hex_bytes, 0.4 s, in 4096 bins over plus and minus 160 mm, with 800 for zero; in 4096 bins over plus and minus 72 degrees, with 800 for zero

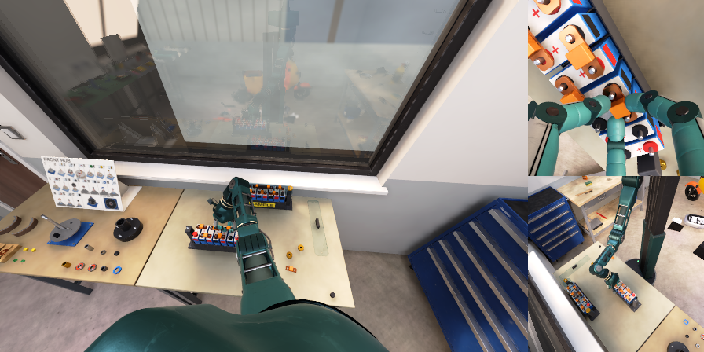R -164 746 390, -1 99 -13, 92 6 40, 17, tips 0 -15 152, 17 10 152, -14 8 153. Base. Head 34 46. Camera 1731, 0 72 70, 100 0 0

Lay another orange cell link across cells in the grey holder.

800800800800800800D8C80079881C89985483776783A837800800800800800
